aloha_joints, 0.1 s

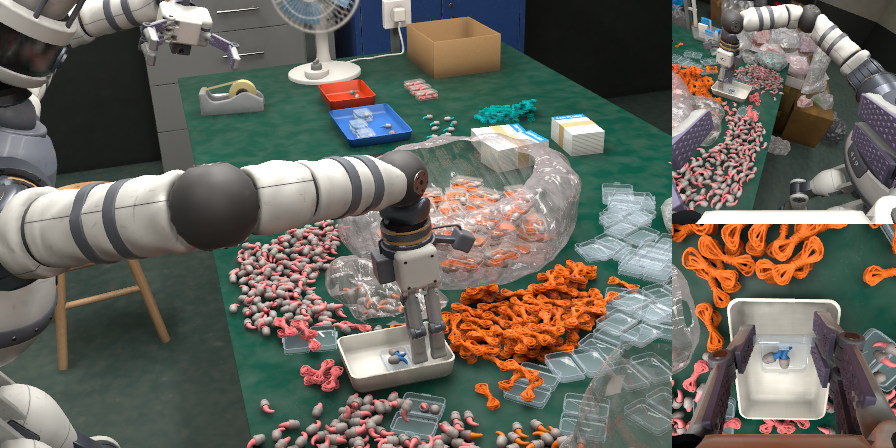R joints 137 47 55 82 106 72 36, 516 -324 783, 9 -1 -100, -14 -99 0, 52. L joints 155 69 68 106 -5 -65 129, 355 129 1082, -9 -96 -26, -96 1 28, 120. Torso joints 371. Camera 105 -1182 1410, 30 85 -43, 93 -36 -7
[2.710, 1.200, 1.184, 1.846, -0.091, -1.131, 2.254, 1.00, 2.398, 0.820, 0.952, 1.425, 1.847, 1.248, 0.630, 0.44, 0.371]

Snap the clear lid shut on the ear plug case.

[2.710, 1.201, 1.184, 1.847, -0.092, -1.130, 2.255, 1.00, 2.484, 0.935, 0.897, 1.690, 1.625, 1.105, 0.835, 0.42, 0.371]
